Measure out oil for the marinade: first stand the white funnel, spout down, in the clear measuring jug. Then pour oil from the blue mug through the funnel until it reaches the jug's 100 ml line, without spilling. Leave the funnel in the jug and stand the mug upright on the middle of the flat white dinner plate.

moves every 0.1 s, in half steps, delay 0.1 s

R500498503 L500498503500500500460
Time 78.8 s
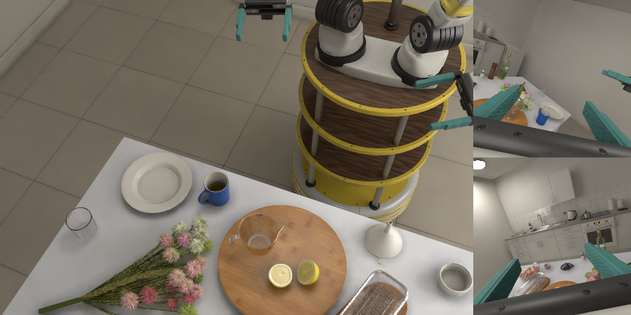C555 R503725500487507401401506514110e574682616 L601745455401507486485478596110e658682529

L500506500500498497460
L499516496501496494460
L497534487502492490500
R501500502 L496552480504486486462
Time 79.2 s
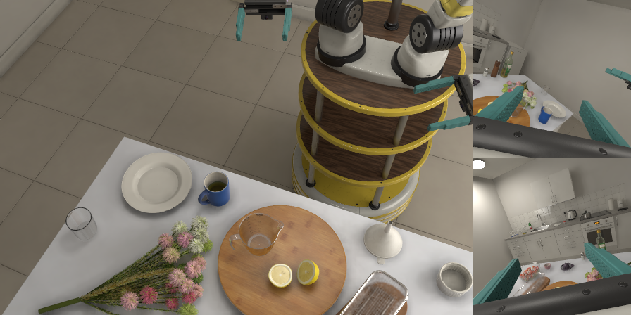C555 R502725500487507401401506514110e574682616 L600750453402511483481478596076e658682529

L496570473506480479500
L494584467508476475500
L492590465509476472500
L494592464509476472500
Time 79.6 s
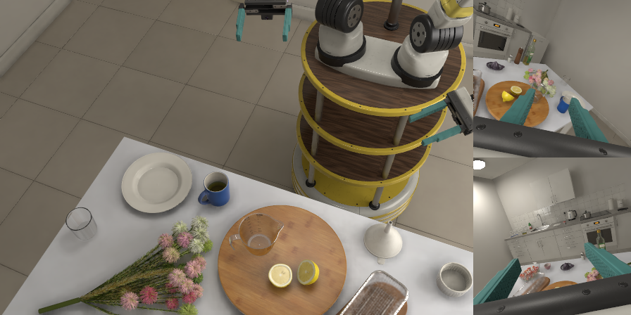C555 R502725499487507401401506514110e574682616 L599767446409529469462478590059e658683526

L495592463509474472500
L497594464509474472500
L497592464507474471500
L497592464507474471500
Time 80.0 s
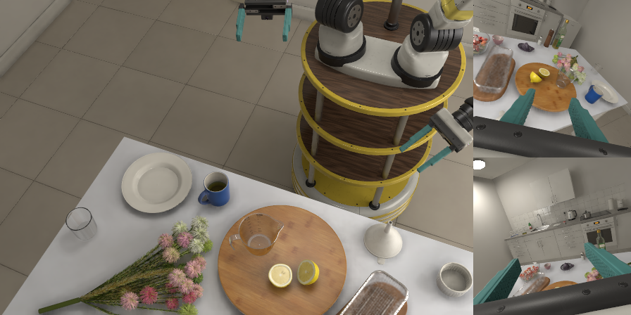C555 R503725499487507401401506514110e574682616 L598788437424548456442482580059e656685520

L497590464509474472500
L498590466509474472500
L499588467509474472500
L499584470509476472500
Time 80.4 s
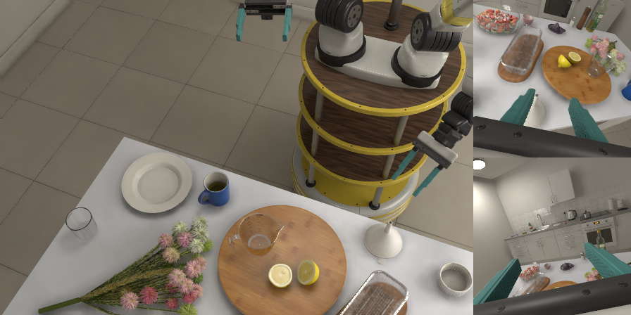C555 R503725499487507401401506514110e574682616 L597808429445564447426491566059e650689508

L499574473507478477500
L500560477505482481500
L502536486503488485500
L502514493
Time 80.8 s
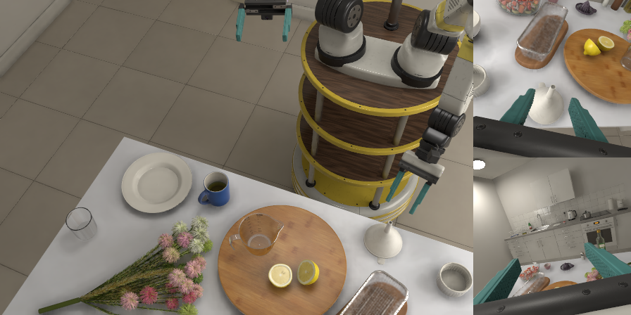C555 R502725499487507401401506514110e574682616 L596822424462574445417499556059e638694500

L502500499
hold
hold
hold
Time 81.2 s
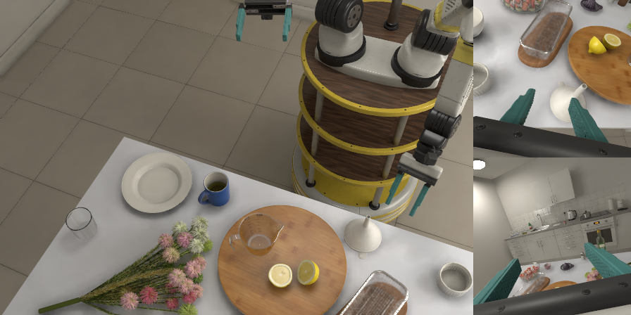C555 R502725500487507401401506514110e574682616 L597822424463574444417500556059e637694500

hold
hold
L491500505
L478502508
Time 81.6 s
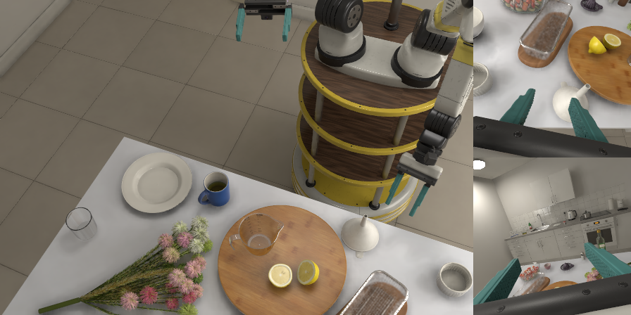C555 R502725499487507401401506514110e574682616 L596822424463574444417500556059e636694500

L460504511e450502502
L447508514e427504505
L439514513e416510504
L438520506e410518500
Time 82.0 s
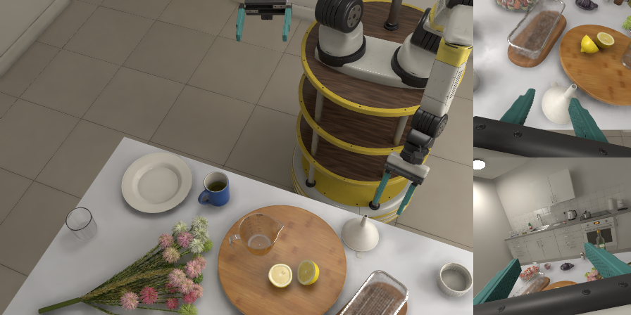C555 R502725499487507401401506514110e574682616 L585824426463574444417500556059e623695501

L444528494e413528493
L456534484e417536487
L470538478e431540481
R503498503 L478536476498498501460e447540479
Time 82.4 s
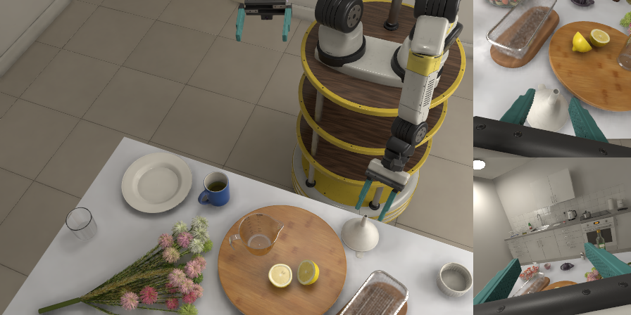C555 R502725500487507401401506514110e574682616 L575832423463574444417500556059e606702498

L485528479498498501460e465532482
L492518486500500500460e480522485
L498508494
L502502499500500500460
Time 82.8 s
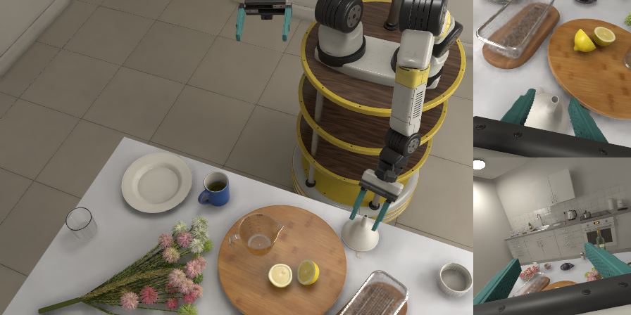C555 R502725500487507401401506514110e574682617 L572837420463574444417500555036e601707496

L501498502500500500464
hold
hold
L501500502
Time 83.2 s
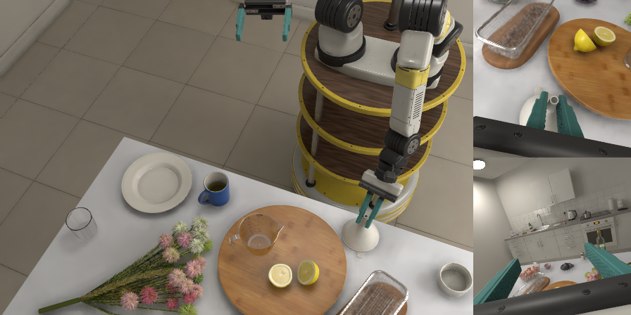C555 R502725500487507401401506514110e574682617 L572837420463574444417500555016e601707496

hold
hold
R502502499500498500460 L501490502
R502504496500496500460 L501478502
R505508493498496501460 L501464502500500503500
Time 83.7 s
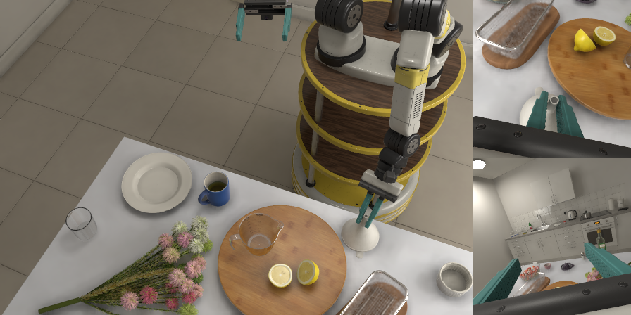C555 R502725499488507401401506513110e573682615 L572835420463574444417500555016e602705497

R507514489498494501460 L497454503502500506500
R509520482498490501460 L494450505507498512500
R511526478498488501470 L491450508511498520500
R516534475498486501500 L488458510513498526500
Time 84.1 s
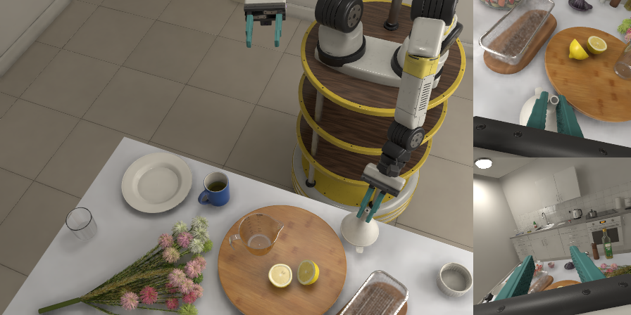C555 R504729496494506400400505507041e566680610 L571826420459574446416493554016e613698499

R519540472497484500500 L483464511515498529500
R519546469497482500500 L483468511518498532500
R522550470498482501500 L483468511516498533500
R526552471498482501500 L482470512518498535500
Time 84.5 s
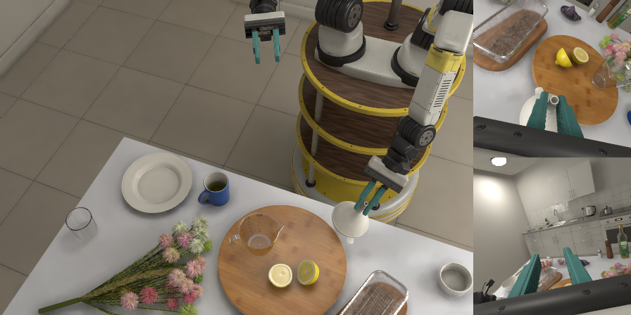C555 R507739489506505400400505494040e554679597 L567818422444569453419469550016e629697496

R528552475498482501500 L481470515518498535500
R532554476498482501500 L483470514516498533500
R535554477497482500500 L483468514518498532500
R536554478497482500500 L483468511519498533500
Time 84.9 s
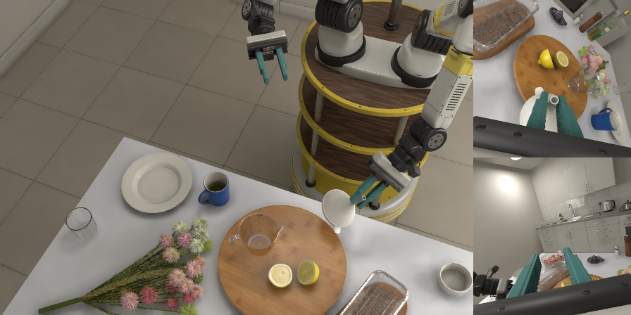C555 R514751483519504402402504481040e542680583 L563812425429559460429444542016e638698493

R536552478498480501500 L483468511518498535500
R532550476497480503500 L484468513516498533500
R527550476497482503500 L486468511516498533500
R524548476498482501500 L483468511516498533500
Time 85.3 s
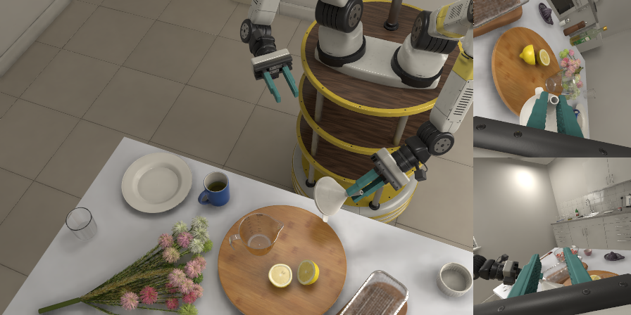C555 R521762477533502406406503467040e531686568 L559805427417545466445423532016e642701490

R526548474498482501500 L485468510516496533500
R524548473498482501500 L485466510516496533500
R526548474497482500500 L486466511516498533500
R524546476497482500500 L486466511516498533500
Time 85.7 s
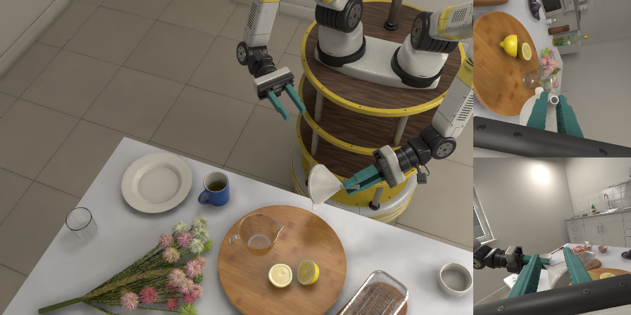C555 R526773471546501411411502454040e522694554 L556798429409527468465408519016e645704487

R521544478498484501500 L488466510516498533500
R521540481498486501500 L488466510517498530500
R517534483498488501500 L489468509515498529500
R514528486498490501500 L491474508513498526500
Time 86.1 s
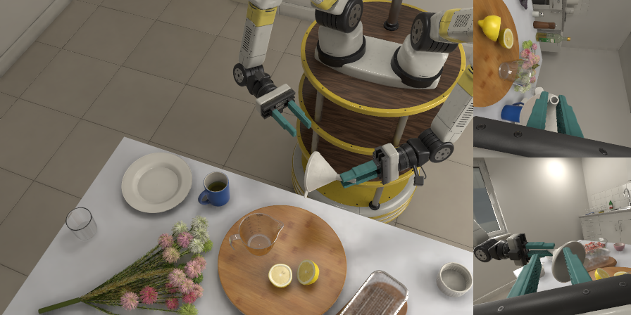C555 R530783466556500417417501444040e517703544 L553791431405510469488401506016e648708483

R514524489500490500500 L494480505509498521500
R509514492 L497488505504498512500
L500496503
hold
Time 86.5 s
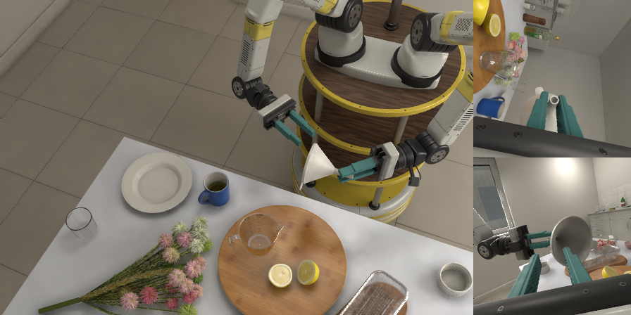C555 R533787463561500421421500439040e515706540 L551787431405500468500400500016e648710481

hold
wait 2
L501498504
R501498504
hold
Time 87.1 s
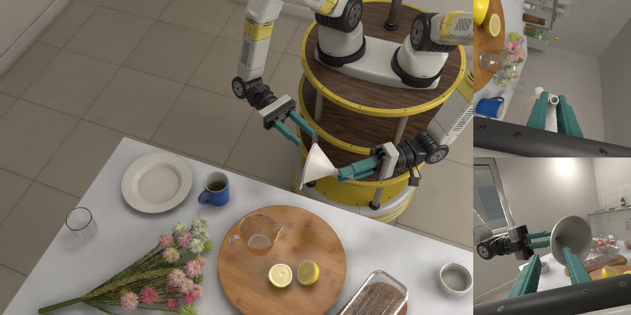C555 R532787463561500421421500439040e515706540 L551787432405500468500400500016e648710481

hold
hold
R506498495
R513498487
R521498478498502501500
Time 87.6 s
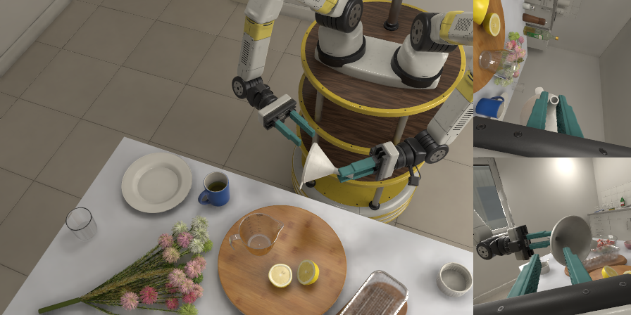C555 R533787462561500421421500439040e516706540 L551787432405500468500400500016e648710481

R526498471
R529498469501502502500
R530498468
R524498473
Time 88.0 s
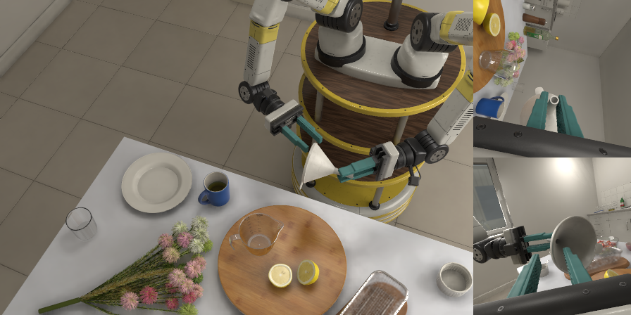C555 R539787456560500420420500440040e519705537 L551787432405500468500400500016e648710481

R516500479
R510500490
hold
hold
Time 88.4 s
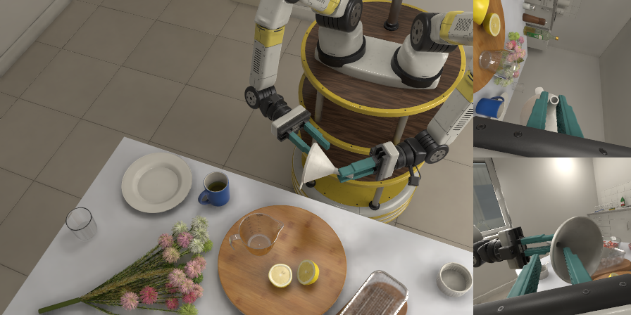C555 R542787451560501420420500440040e520706535 L551787432405500468500400500016e648710481

R500498503500500500460
hold
hold
hold
hold
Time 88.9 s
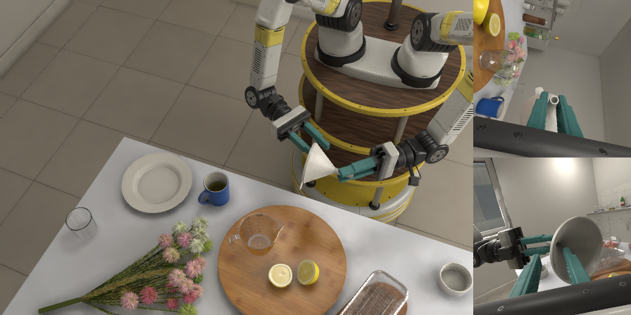C555 R542787451560501420420500440017e520706536 L552787432405500468500400500016e648710481

hold
L501498502502500499533
hold
L501498502500500500500
